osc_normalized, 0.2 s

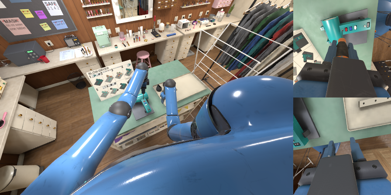R 440 -370 122, 0 0 -100, 0 -100 0, 42. L 560 -216 221, -1 0 -100, -92 39 1, 30. Base. Camera 94 -29 860, 50 -23 -83, -42 -91 0

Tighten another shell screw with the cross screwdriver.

[0.000, 0.000, 0.000, 0.000, 0.000, 0.000, 0.10, -0.007, 0.001, 0.000, -0.007, 0.004, -0.655, 0.99, 0.000, 0.000, 0.000]
